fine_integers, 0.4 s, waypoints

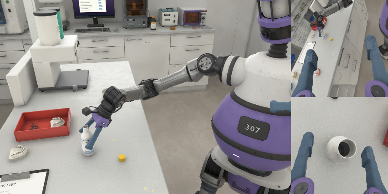R 567 -548 76, 55 -31 -78, -49 -87 0, 100. L 400 90 365, -18 -90 -40, -89 32 -32, 100. Camera 1070 109 687, -72 -51 -47, -58 81 0
56676,-54790,7626,27197,-7073,9670,10000,40038,9022,36505,10570,-18870,10762,10000

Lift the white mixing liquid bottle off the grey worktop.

56618,-54835,7624,27182,-7060,9740,6000,40005,9026,36517,10565,-18872,10766,10000
